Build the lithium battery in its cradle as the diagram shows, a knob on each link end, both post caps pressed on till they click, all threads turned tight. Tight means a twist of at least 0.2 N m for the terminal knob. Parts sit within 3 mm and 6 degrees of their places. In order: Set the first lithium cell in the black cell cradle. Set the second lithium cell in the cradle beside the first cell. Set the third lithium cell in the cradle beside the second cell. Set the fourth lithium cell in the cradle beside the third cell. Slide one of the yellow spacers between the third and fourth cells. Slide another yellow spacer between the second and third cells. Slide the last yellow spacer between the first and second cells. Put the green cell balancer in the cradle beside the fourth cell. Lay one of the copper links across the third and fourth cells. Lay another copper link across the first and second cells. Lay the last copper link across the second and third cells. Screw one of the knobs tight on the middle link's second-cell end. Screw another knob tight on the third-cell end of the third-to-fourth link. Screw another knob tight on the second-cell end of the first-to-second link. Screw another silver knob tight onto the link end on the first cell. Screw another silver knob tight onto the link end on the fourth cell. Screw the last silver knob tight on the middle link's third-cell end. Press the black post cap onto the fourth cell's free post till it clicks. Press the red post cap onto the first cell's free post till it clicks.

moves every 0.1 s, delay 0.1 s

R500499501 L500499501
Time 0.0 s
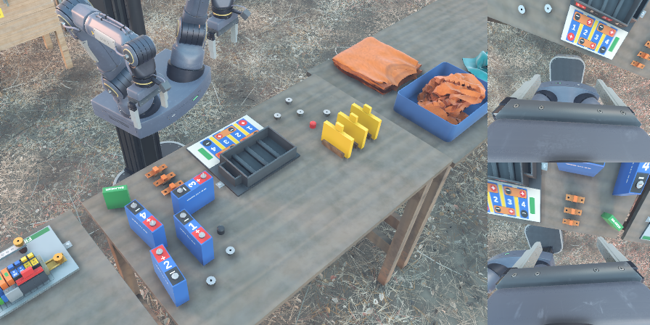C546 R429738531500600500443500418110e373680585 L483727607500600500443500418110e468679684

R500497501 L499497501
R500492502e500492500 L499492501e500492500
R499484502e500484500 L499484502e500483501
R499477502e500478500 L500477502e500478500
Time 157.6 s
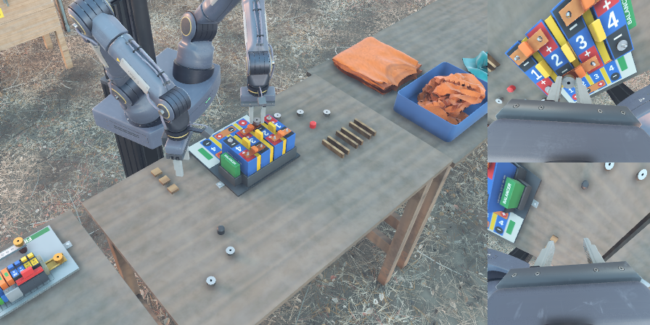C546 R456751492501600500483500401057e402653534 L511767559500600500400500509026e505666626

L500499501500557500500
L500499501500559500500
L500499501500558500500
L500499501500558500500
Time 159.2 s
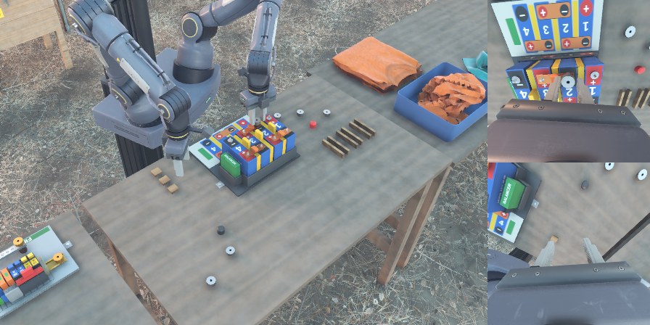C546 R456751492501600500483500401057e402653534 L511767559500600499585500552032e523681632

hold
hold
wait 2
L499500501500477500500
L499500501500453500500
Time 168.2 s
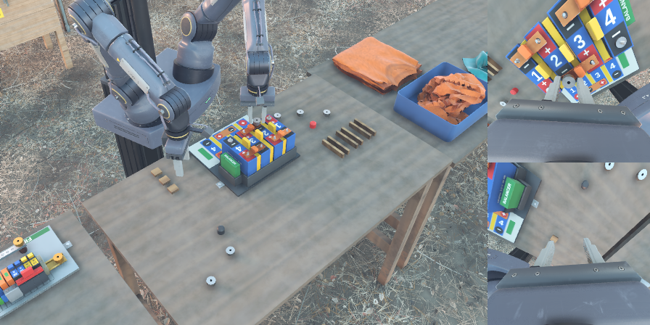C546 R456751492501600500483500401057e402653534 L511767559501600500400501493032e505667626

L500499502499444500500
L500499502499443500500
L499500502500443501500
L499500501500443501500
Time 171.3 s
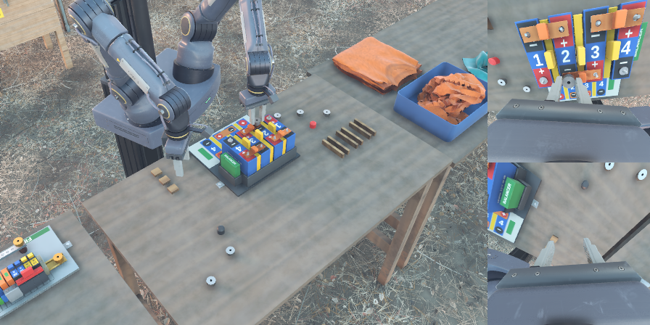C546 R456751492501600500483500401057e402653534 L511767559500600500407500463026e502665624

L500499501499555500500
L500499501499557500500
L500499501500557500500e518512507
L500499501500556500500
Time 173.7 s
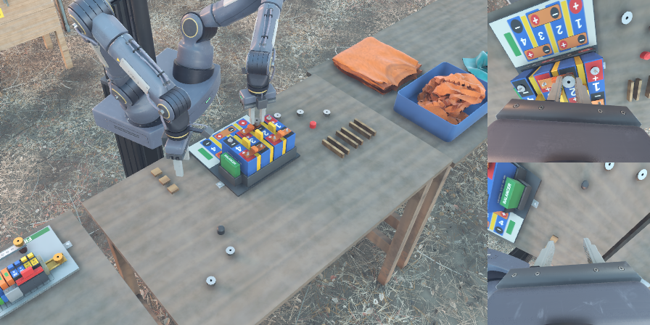C546 R456751492501600500483500401057e402653534 L511767559500600500594500534025e525683633

hold
hold
hold
L499500501
hold
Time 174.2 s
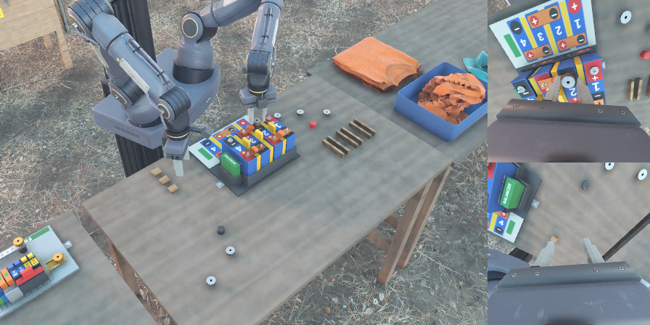C546 R456751492501600500483500401057e402653534 L511767560500600500594500533032e525683633

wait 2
L500487502500499500500
L501477504500496500503
L506480514500485499500
L511490526500473500500
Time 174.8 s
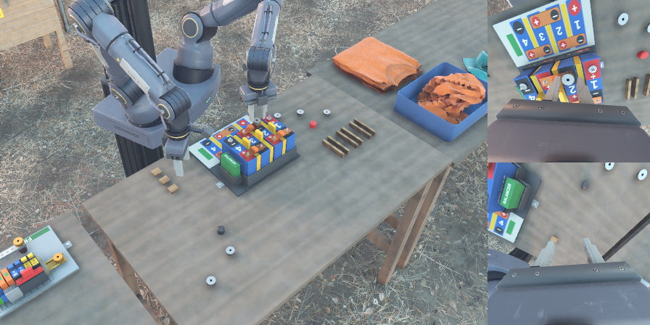C546 R456751492501600500483500401057e402653534 L511763560500600500594500535032e524681634

L515500533500466500500
L516506534500463500505
L516509534500463500500
L516509533500464500500
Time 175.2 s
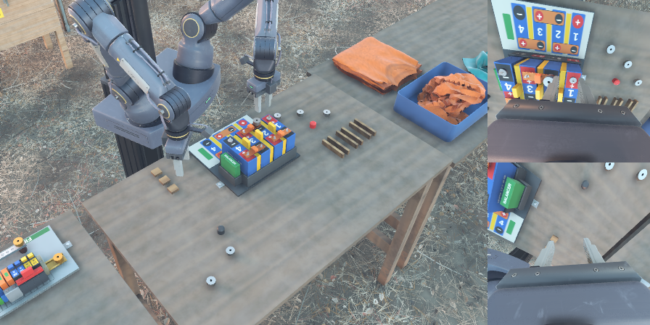C546 R456751492501600500483500401057e402653534 L517762572500600500569500573037e521675645

L516509534500464500500
L515509533500464500503
L516510534500464500500
L516512533500464500500
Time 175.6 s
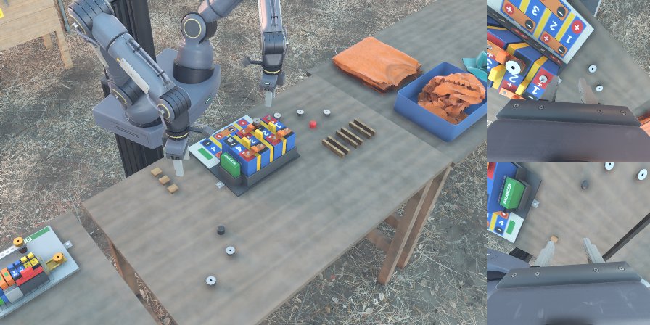C546 R456751492501600500483500401057e402653534 L524766585500600500523500597040e517670655

L515519532500465500500e498499514
L514529530500467500500
L511540525500474500500
L507546517500482500503
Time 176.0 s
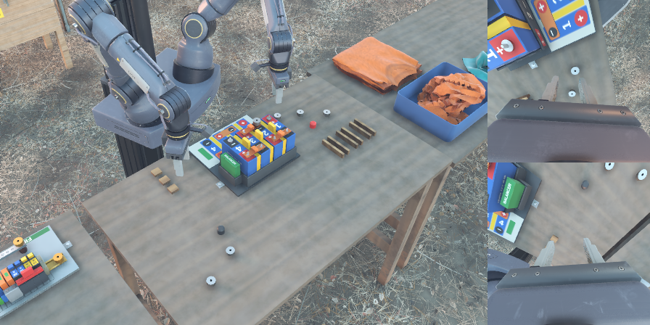C546 R456751492501600500483500401057e402653534 L531774599500600500472500596040e515669660

L503540509500491500500
L501529503
L500517501500499499500
L499509500
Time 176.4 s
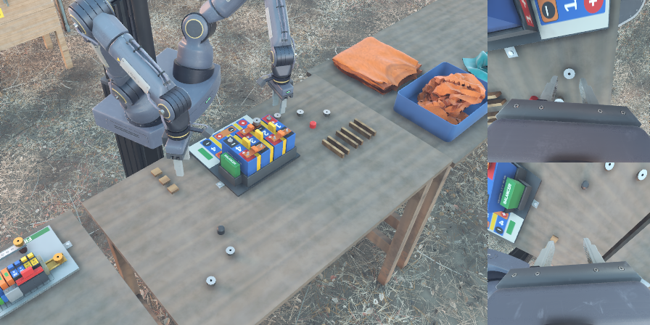C546 R456751492501600500483500401057e402653534 L533791603500600500456500590043e522676657

hold
hold
hold
hold
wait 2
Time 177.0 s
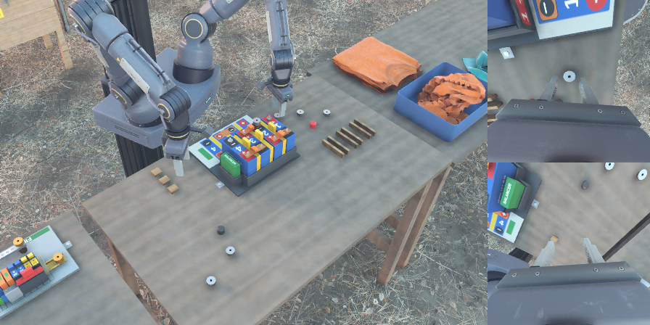C546 R456751492501600500483500401057e402653534 L533793603500600500455500589043e523677655

hold
L498506500500504500500
L497512500500507500500
L497515500500506500500
L498513500500503500500
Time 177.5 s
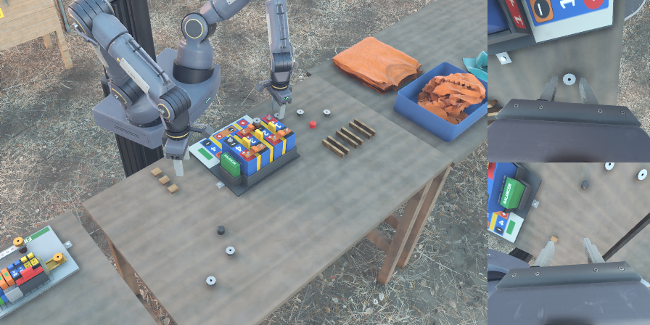C546 R456751492501600500483500401057e402653534 L532797603500600500461500592043e524678654

L499508501
hold
hold
L499499500500500500460
L500499500500500500460
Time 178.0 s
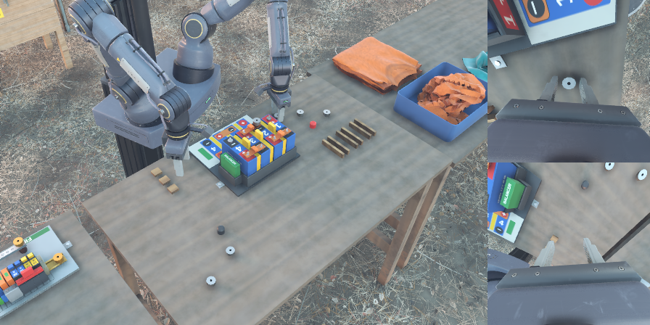C546 R456751492501600500483500401057e402653534 L532800603500600500462500593043e526681653

L500500500500500500460
L499500501500500500466
hold
hold
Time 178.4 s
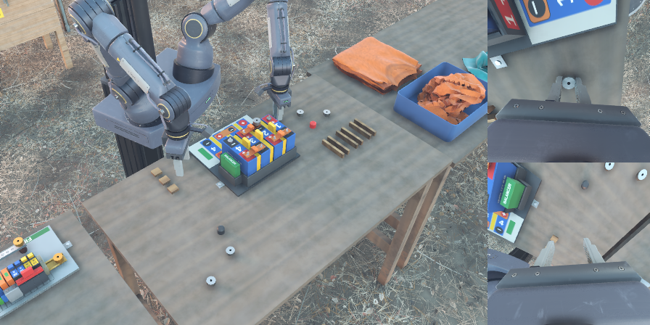C546 R456751492501600500483500401057e402653534 L532800603500600500462500593024e526681653

hold
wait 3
L499488501
L499475500500499500500
L499459498500497500500
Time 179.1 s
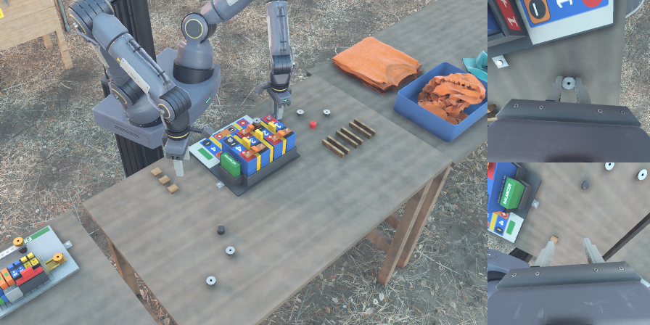C546 R456751492501600500483500401057e402653534 L532797603500600500462500593024e525680653

L498449496500493500500
L497445491500484500500
L496448485500476500500
L495460480500470500500
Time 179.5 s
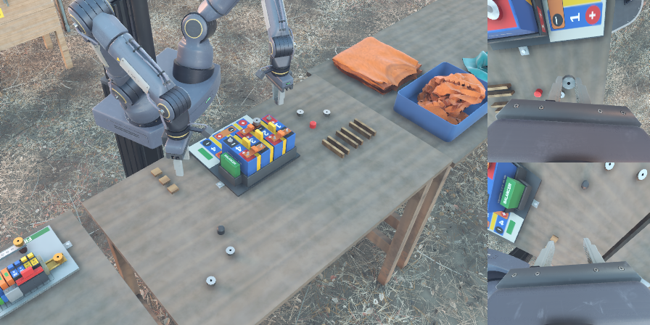C546 R456751492501600500483500401057e402653534 L531776600500600500447500585024e516670659

L494472478500466501500
L493483477500464501500
L493490477500464500500e498499483
L493494477500464499500
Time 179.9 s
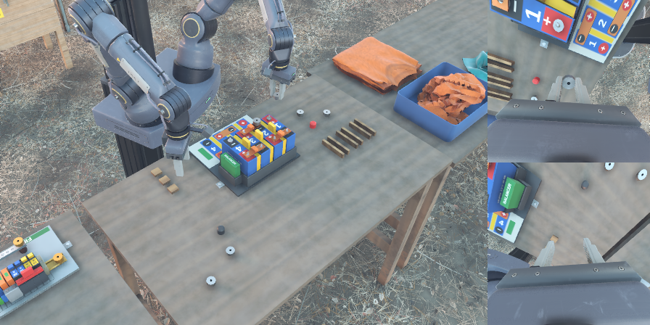C546 R456751492501600500483500401057e402653534 L529765590500600500413500550024e510664655

L494495478500464500500
L494495478499464500500
L494496477499464500500
L493495477500463500500
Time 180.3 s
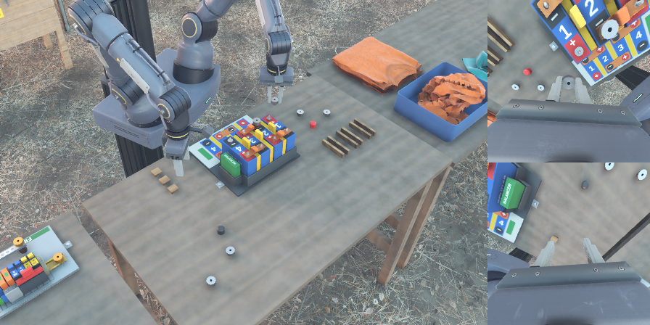C546 R456751492501600500483500401057e402653534 L527763581500600500400500499024e509664646

L493495478500464500500
L493495477500463500500
L494495477500464500500
L494495478500464500500
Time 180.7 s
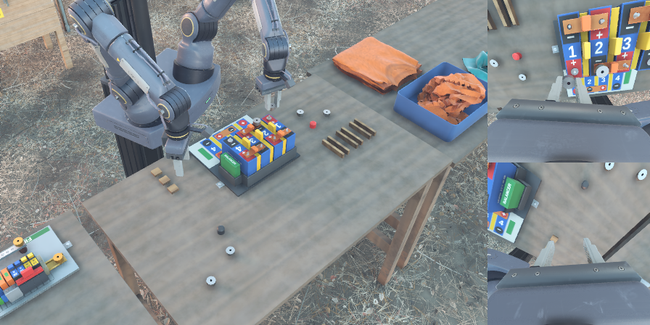C546 R456751492501600500483500401057e402653534 L524762570500600500414500449024e506664637

L494495478499464500500
L493495478499464500500
L493495477500463500500
L493495477500463500500
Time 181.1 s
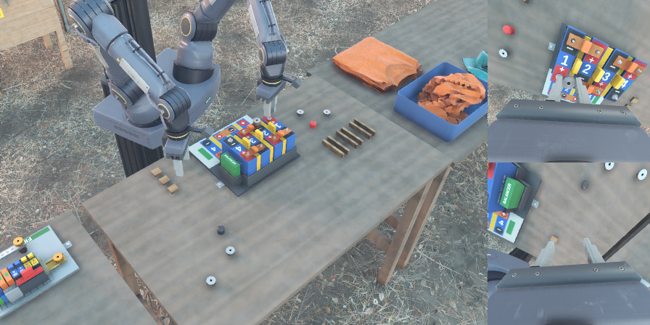C546 R456751492501600500483500401057e402653534 L521760561500600500451500413024e503664628

L494495477500463500500
L494495478500464500500
L493495478500464500500
L493495478499464499500e491505481
